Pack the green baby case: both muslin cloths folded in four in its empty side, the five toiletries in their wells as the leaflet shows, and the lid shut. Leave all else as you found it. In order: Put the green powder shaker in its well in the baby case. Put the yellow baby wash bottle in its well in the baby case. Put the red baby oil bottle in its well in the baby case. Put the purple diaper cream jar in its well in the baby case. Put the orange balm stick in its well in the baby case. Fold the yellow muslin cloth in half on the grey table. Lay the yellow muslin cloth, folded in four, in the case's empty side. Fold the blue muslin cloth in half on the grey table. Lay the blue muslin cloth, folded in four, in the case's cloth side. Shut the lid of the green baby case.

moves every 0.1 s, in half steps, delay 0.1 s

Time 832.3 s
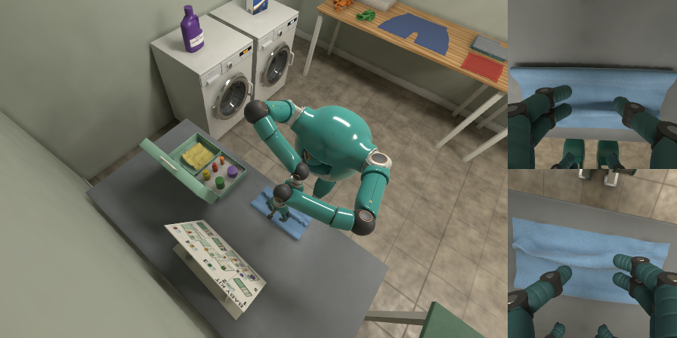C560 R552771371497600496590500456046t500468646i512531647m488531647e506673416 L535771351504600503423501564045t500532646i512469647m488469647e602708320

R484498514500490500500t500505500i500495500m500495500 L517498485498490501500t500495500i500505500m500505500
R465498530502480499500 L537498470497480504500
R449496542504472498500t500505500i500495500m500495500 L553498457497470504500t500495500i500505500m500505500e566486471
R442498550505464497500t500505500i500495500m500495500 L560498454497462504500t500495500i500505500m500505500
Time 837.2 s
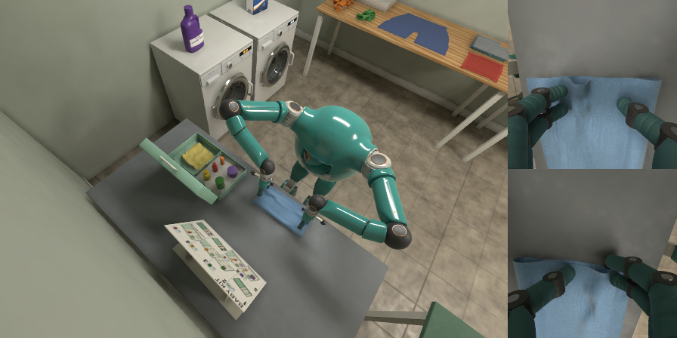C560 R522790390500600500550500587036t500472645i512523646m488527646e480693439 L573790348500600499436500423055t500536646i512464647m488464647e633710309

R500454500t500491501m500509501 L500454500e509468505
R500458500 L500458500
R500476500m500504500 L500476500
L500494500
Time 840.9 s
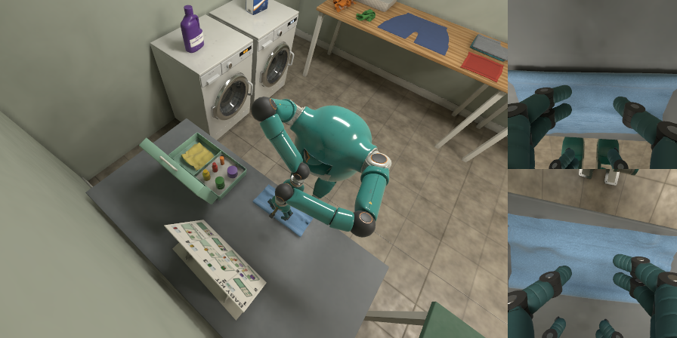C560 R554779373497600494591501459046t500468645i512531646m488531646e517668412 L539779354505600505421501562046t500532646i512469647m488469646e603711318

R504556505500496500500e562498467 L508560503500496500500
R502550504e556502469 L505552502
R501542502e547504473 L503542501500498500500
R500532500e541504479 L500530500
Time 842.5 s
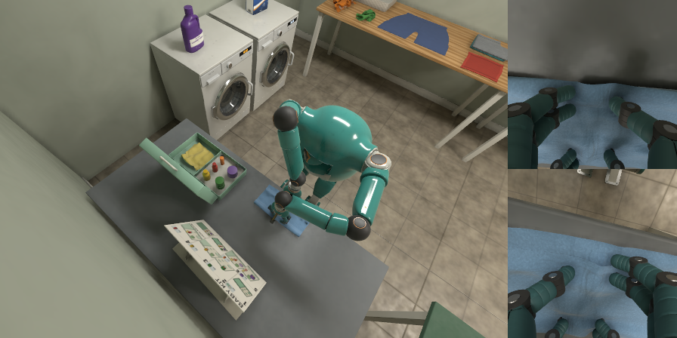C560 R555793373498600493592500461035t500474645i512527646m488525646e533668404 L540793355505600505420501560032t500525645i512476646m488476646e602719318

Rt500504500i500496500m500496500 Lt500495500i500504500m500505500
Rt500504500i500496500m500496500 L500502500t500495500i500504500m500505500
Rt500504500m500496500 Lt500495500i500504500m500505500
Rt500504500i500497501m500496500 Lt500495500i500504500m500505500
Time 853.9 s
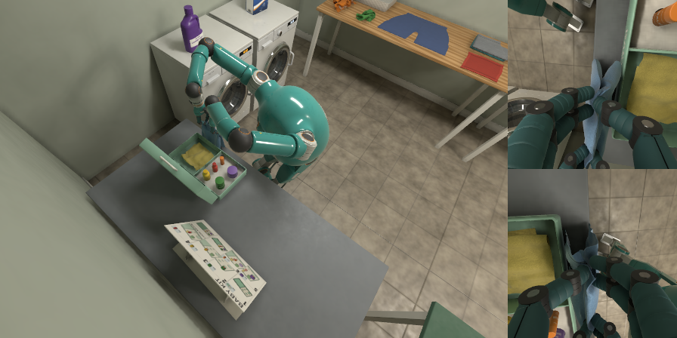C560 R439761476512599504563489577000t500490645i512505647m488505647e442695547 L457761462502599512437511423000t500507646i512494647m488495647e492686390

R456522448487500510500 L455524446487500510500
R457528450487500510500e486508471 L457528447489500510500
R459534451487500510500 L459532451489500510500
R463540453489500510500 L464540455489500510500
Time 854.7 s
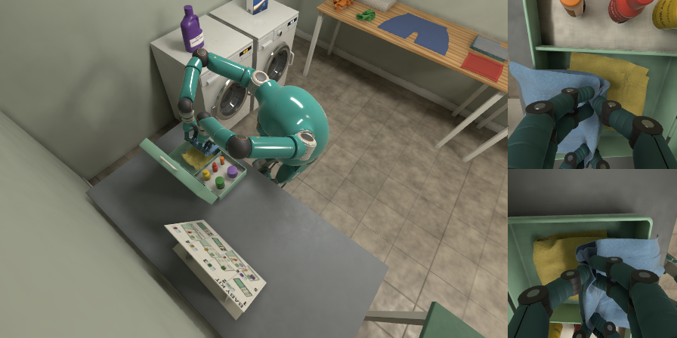C560 R422776456499599488563510577000t500490645i512505647m488505647e436703534 L440776441489599497437490423000t500507646i512494647m488495647e490693387

R470538465492500506500 L472538464494500505500
R470532465494500505500 L470532465495500504500e495516498
R473526466 L473526466497500504500e496512497
R475520470499500503500 L474520468
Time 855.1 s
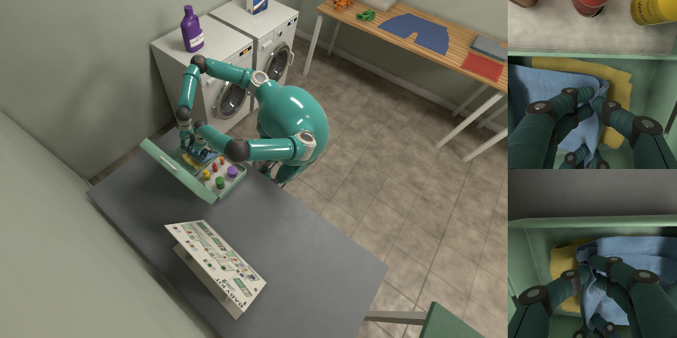C560 R416784448496599484563515577000t500490645i512505647m488505647e433708527 L434784433485599493437485424000t500507646i512494647m488495647e489697386

R477518473e495510471 L477516471498500501500
R480512476498500501500e497506475 L483512477
R485508483t500511495m500491496 L488510484
R491502491t500507496i500496497m500496497 L491504491t500494496i500504497m500505497
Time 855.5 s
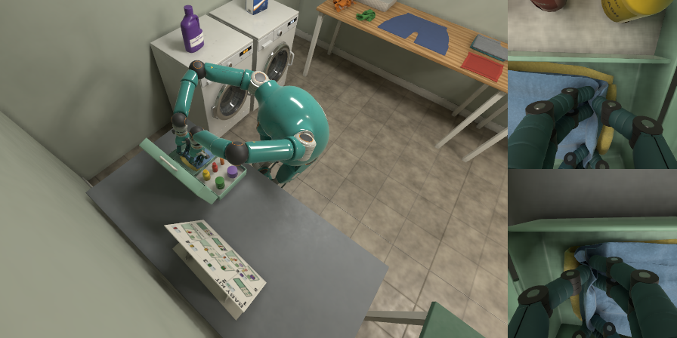C560 R411787442495598483562516577000t500490646i512505647m488505647e433710522 L429787427485598492437484424000t500507646i512494647m488495647e489700385

Rt500498499i500505499m500505499 L496500497t500503499i500496499m500496499
Rt500493500i500511500m500511500 L500496500t500510500i500490500m500489499
R500496500t500491500i500512500m500512500 L501496502t500511500i500488500m500488499
R499488498t500492501i500509501 L499488498
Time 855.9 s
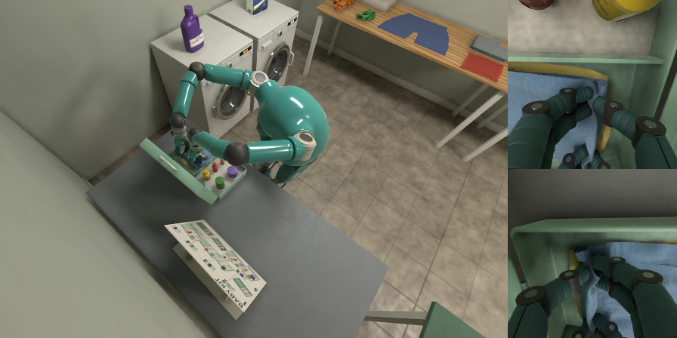C560 R411787441495598483562516576007t500487645i512511646m488511646e433710521 L429787426485598492437484424006t500512645i512489646m488489646e489700385

R498478496t500497500m500504500 L498478496t500504500i500496500m500496500
R496466497 L498466496
R498458501502500499500t500496500i500505500m500505500 L499458498502500499500t500505500i500495500m500495500
R502448508504500498500t500495500 L506448504503500496500
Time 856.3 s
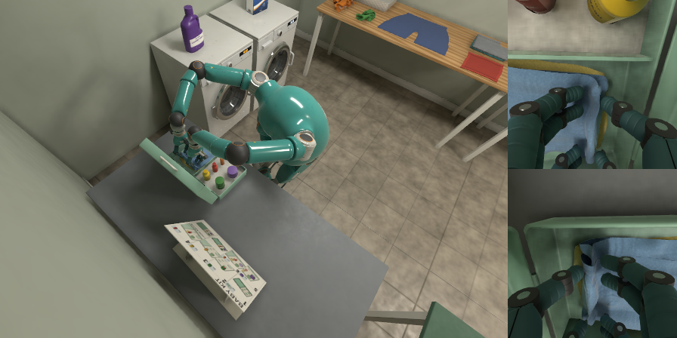C560 R410780441495599483562516577019t500481645i512518647m488517646e433707521 L429781426485599492437484424019t500519645i512483646m488482646e490697384

R506440517505500497500 L515440508503500496500
R511434528507500497500 L527434516504498494500
R515430537509500496500 L534430521505498491500
R516432539509500496500e515458522 L536430525505500491500
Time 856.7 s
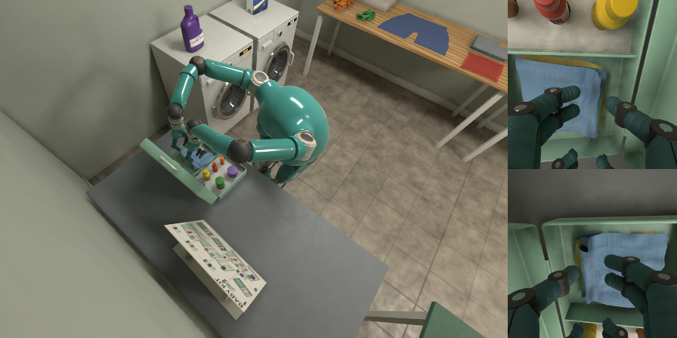C560 R412766447498599488563511577028t500477645i512522647m488522646e435700525 L434767429489599495437489423028t500523645i512478646m488478646e493690383

R516436539509500496500e514464520 L533434524505500491500
R515446533509500496500e512472516 L529446520506500493500
R511460524507500497500 L522462514504500494500
R505476511 L511476508503500496500
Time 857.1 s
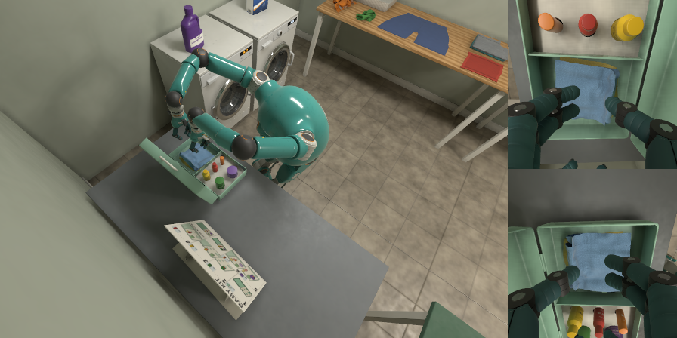C560 R415754454500600494563505577028t500477645i512522647m488522646e438694529 L440754433494600498437495423028t500523645i512478646m488478646e496684382

L504494503
hold
R500500500
hold
hold
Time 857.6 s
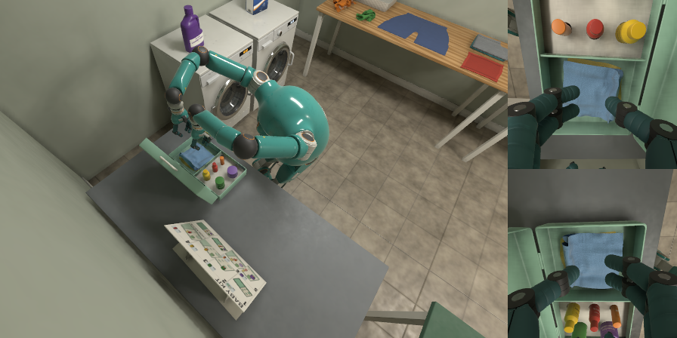C560 R416753455500600495563504577028t500477645i512522647m488522646e438693529 L441754434495600499437496423028t500523645i512478646m488478646e497684382

R492500521 L499478494496500502500t500499500i500501500
R486498546 L499452485495500503500t500496499i500503499m500503499
R484496569 L501426478492500506500t500499500i500501500m500500501
R479496583 L499412470488500508500t500496499i500503500m500503500
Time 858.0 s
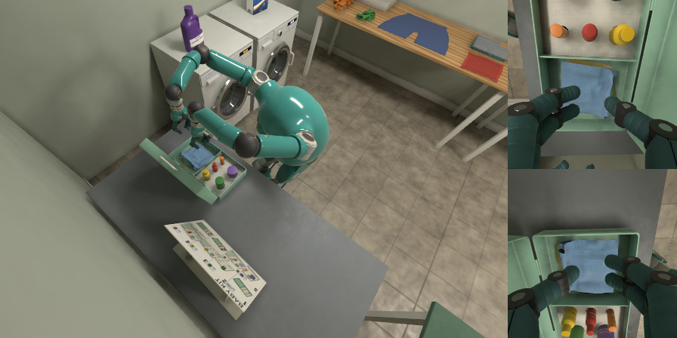C560 R413753466500600494563504577028t500477645i512522647m488522646e439694537 L441742430492599494437490423024t500521645i512480646m488479646e499679382

R475496593 L496404462486500509500t500499501i500501501m500501501
R475496598 L492408455485500509500t500498500i500501500m500502500
R476496595 L482418447485500509500t500494499i500505499m500505499
R477494588e529502557 L469430439486498507500t500501500i500501500m500501500e514476511
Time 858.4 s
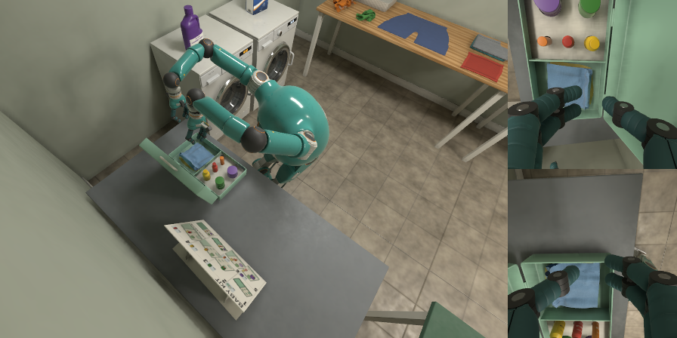C560 R407752486500600494563504577028t500477645i512522647m488522646e444696552 L438723419485598484438478425018t500517645i512482646m488482646e505672382

R479496572e525500544 L455446433489498505500
R483496554 L448458432492500506500
R492498530 L445476431493500503500
L445484435495500503500i500499500
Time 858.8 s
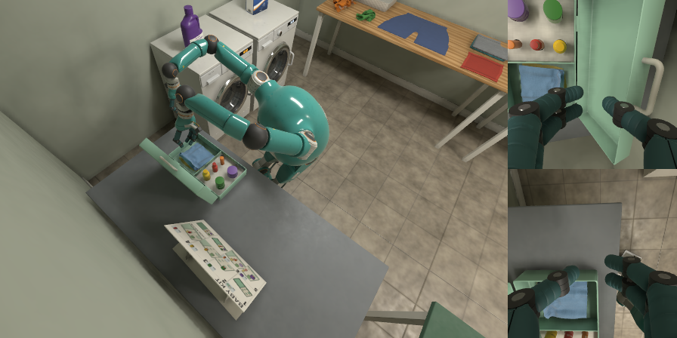C560 R404751496500600494563504577028t500477645i512522647m488522646e448696560 L428715406482596479439472426021t500520645i512482646m488481646e504672385

R500502500 L450494442497500504500
L458502449497500504500
L466506461496500502500
L473506471
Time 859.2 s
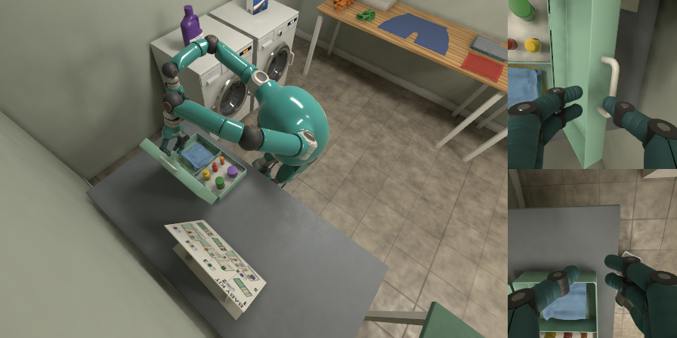C560 R404751496500600495563504577028t500477645i512522647m488522646e448697560 L419715395481595477440470426022t500520645i512481646m488481646e499676387

L486504484
L496500495
hold
L500500500
L500502500t500498500i500502500m500502500
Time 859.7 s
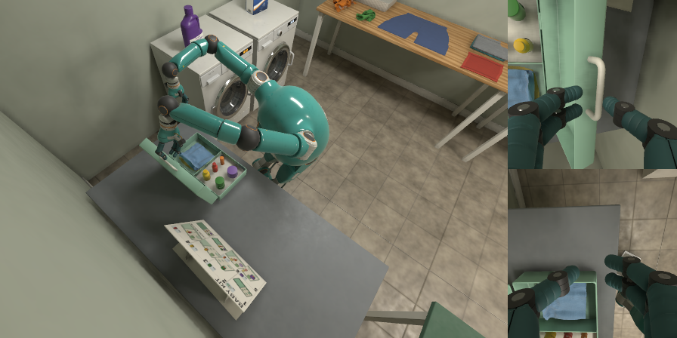C560 R404751496500600495563504577028t500477645i512522647m488522646e448697560 L417716392481595476440469426022t500520645i512481646m488481646e498677388

L496510497i500502499m500502499
L491520495i500502500m500502500
L487530491t500497499i500502499m500502499
L484534490t500501500i500499500m500499500
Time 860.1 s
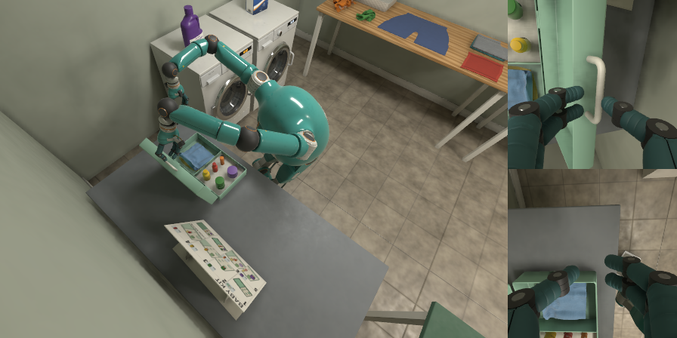C560 R405751496500600495563504577028t500477645i512522647m488522646e448697560 L415719391481595476440469426018t500518645i512483646m488483646e497679387

L487532491t500497499i500502499m500502499
L491524495t500494498i500504499m500504499
L507510510497500504500t500491497i500506498m500506498
L525496530495500504500
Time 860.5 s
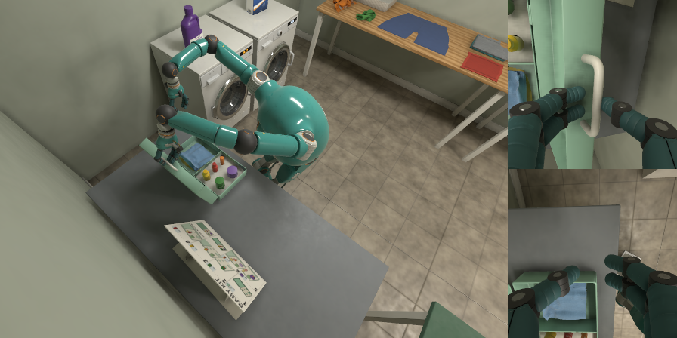C560 R404752496501600495563504577028t500477645i512522647m488522646e448697560 L414724392480595475440468427009t500513643i512487645m488487645e497681386

L540486548494500505500t500504502i500497502m500497502
L549486557492500506500t500507503
L551488562489500510500t500509503m500495502e534454502
L552492564489500510500t500505502
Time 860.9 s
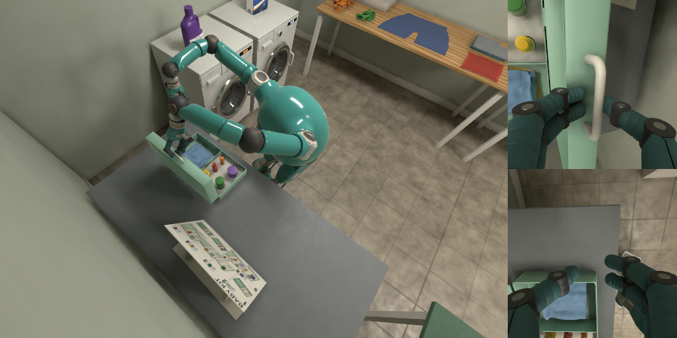C560 R404751496501600495563504577028t500477645i512522647m488522646e448696560 L423722402475592469442460429017t500519646i512484647m488484647e503673384

L555498565491500509500t500503501i500499500
R500500500 L552502564492500506500t500504501i500496500m500496500e514478511
L552508564492500506500t500503500e504490514
L551514562492500506500i500497500m500497500e496500511
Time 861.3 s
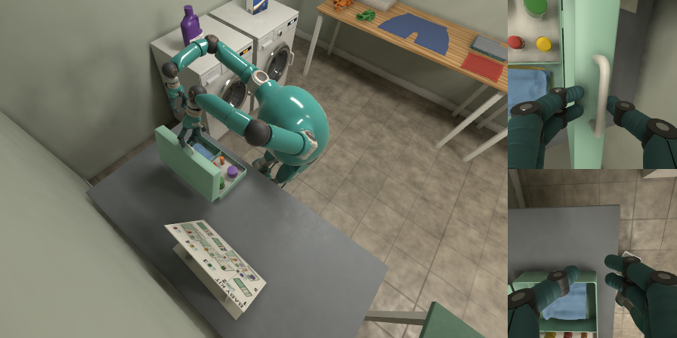C560 R404752496501600495563504577028t500477645i512522647m488522646e448696560 L436723418469587462445451433026t500524647i512481647m488481647e507667387

L549524561494500505500t500500499e493500514
L548530559495500504500t500501499i500496500m500496500e491496524
L545538554495500503500t500502499i500495500m500495500e483510521
L541540549495500503500t500502499i500496500m500496500e479516521
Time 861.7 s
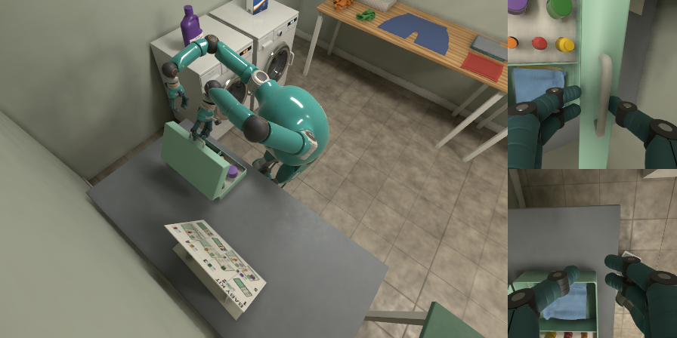C560 R405752496501600495563504577028t500477645i512522647m488522646e448696560 L446730430466584458446446435031t500525646i512477647m488477647e505668391

L535544546497500504500t500507500i500491500m500491500
L532546540499500503500m500493500
L530548535498500501500
L525550530498500501500t500503500
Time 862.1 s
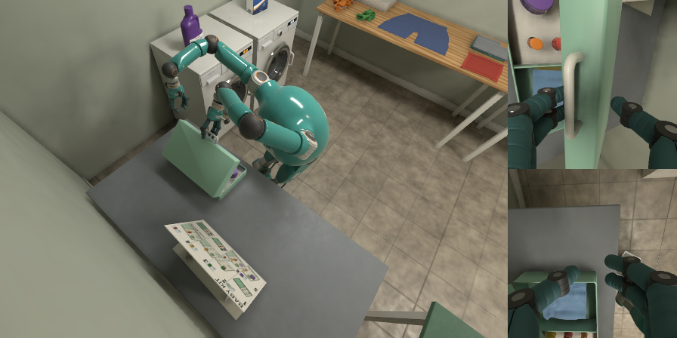C560 R405751496500600495563504577028t500477645i512522647m488522646e448697560 L453740439464583457448444436045t500531646i512469647m488469647e501670396

L522552527498500501500t500507500i500493500m500493500
L520554524498500501500t500504500i500497500m500495500
L517556523t500511500i500490500m500487500
L516558519t500508500
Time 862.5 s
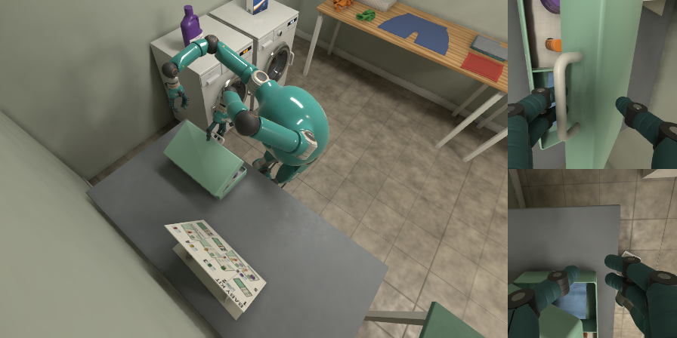C560 R405751496500600495563504577028t500477645i512522647m488522646e448697560 L457750444464582456448443437056t500536646i512464647m488463647e497674402

L511560515500500500500i500492500m500494500
L510560513i500495499
L510560511t500504500i500494499m500498500
L507556510
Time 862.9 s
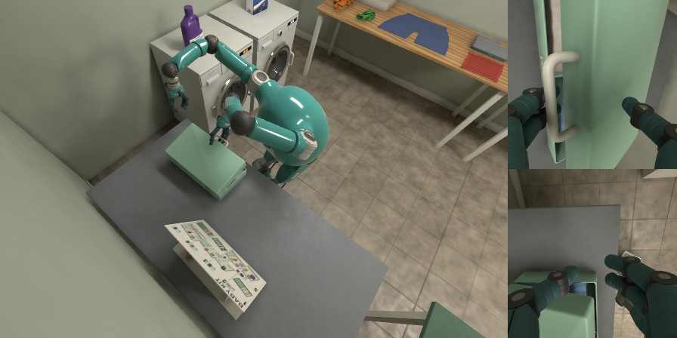C560 R404751496500600495563504577028t500477645i512522647m488522646e448697560 L459763446464582455448443437070t500543646i512455647m488456647e492680407

L511542515504500498500i500498500
L516522519505500496500i500501500e495508513
L521504526508500494500i500502500
L522494527511500490500
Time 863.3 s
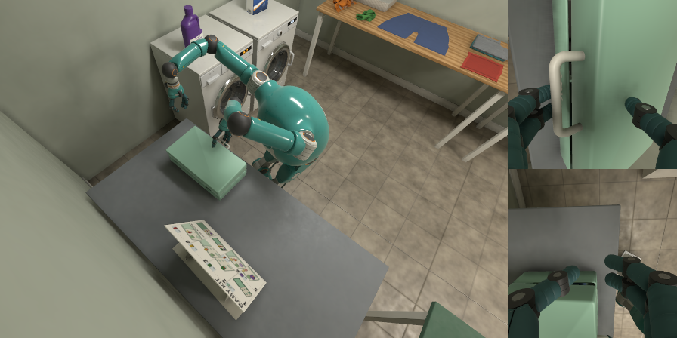C560 R404751496500600495563504577028t500477645i512522647m488522646e448697560 L463769451467585459446447434074t500546646i512454646m488454647e490683410

L518492520516500486500
L510496513521500484500
L504502505521500484500
L501508502519500484500
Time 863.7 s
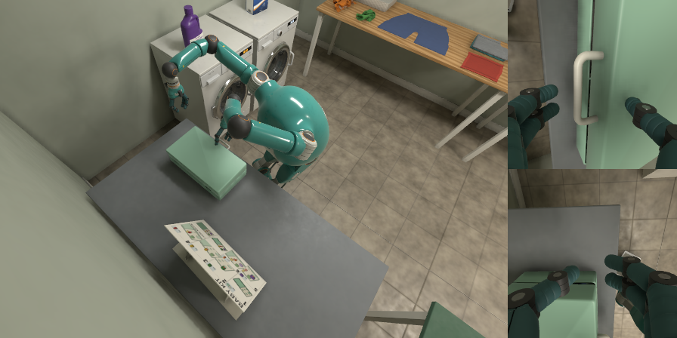C560 R404751496500600495563504577028t500477645i512522647m488522646e448697560 L465769454477593472441463428074t500546646i512454646m488454647e490685403

L500516500516500486500
L500518500513500490500
L500520500509500491500
L499522498507500492500t500499500
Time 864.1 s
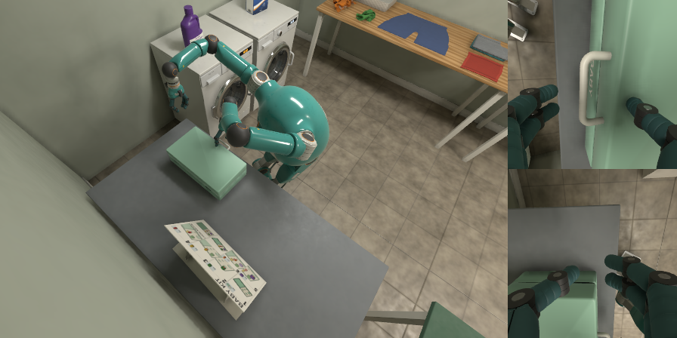C560 R405751496500600495563504577028t500477645i512522647m488522646e448697560 L466771455483596479439473425076t500547645i512454646m488454647e489688398

L498520496506500495500t500498500
hold
hold
L498500496t500497501
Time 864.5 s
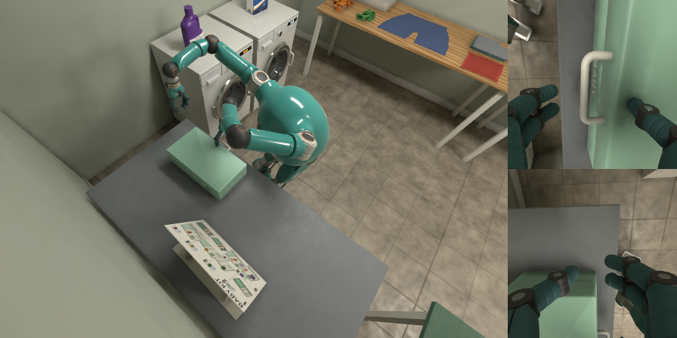C560 R405751496500600495563504577028t500477645i512522647m488522646e448697560 L466771455483596480439474425076t500548645i512454646m488454647e489689397

L499484494
L503458492t500497501
L511436490t500499501
L518426487t500501500
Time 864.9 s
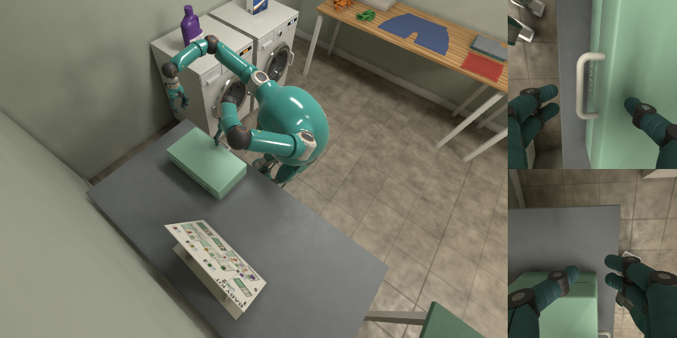C560 R404751496500600495563504577028t500477645i512522647m488522646e448697560 L467761453484597481439476425073t500545646i512454646m488454647e492685394

L521426484
L520434482
L517450485
L512472492e515480495
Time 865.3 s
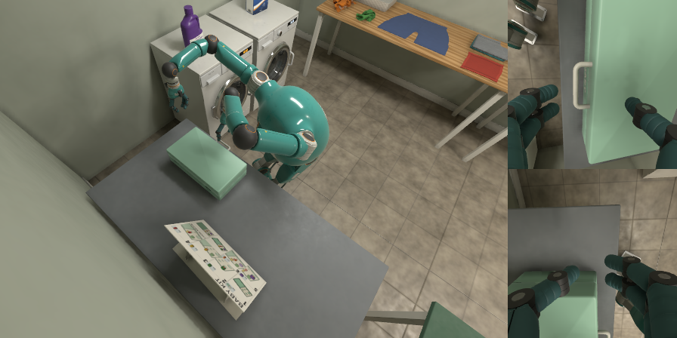C560 R404751496500600495563504577028t500477645i512522647m488522646e448697560 L471748450484597482439476425074t500546646i512454646m488454647e497678389

hold
hold
hold
hold
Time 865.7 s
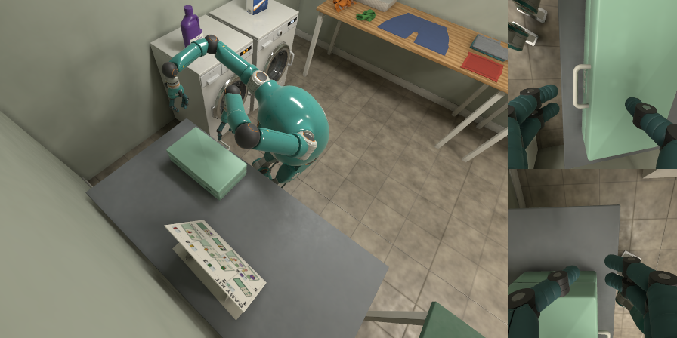C560 R404751496500600495563504577028t500477645i512522647m488522646e448697560 L472748450485597481439476425074t500546646i512454646m488454647e498677389

hold
hold
hold
hold
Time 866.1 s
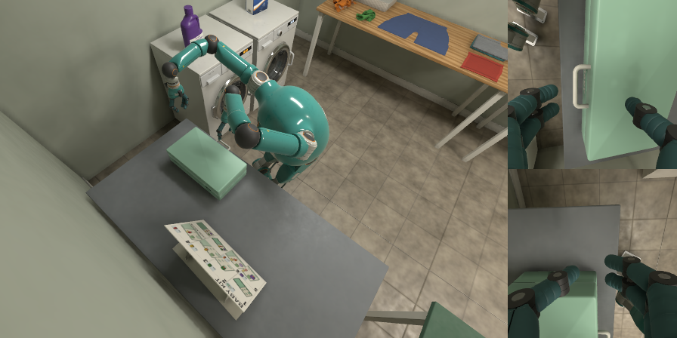C560 R404751496500600495563504577028t500477645i512522647m488522646e448697560 L472748450485597481439476425074t500546646i512454646m488454647e498677389

hold
hold
hold
hold
